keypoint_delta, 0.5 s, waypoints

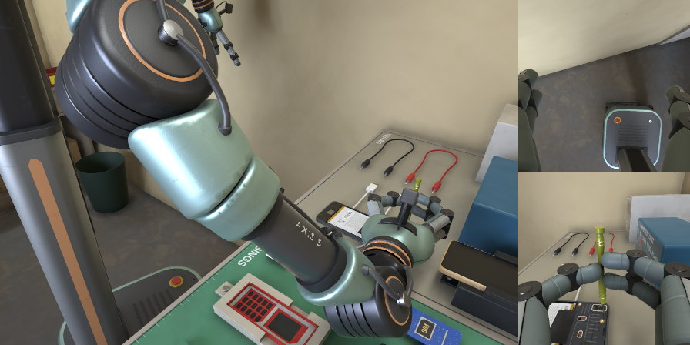R 245 312 441, 55 2 83, 84 -2 -55, 0, tips 0 -10 130, 12 6 131, -12 6 131. L -105 238 1104, 31 93 21, 55 0 -84, 126, tips 0 75 145, 12 -74 147, -12 -74 147. Base. Camera 398, 0 51 86, 100 0 0

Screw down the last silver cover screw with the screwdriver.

R503501499491500505492500506t500517488i500483487m500482484 L500500500 B500500500
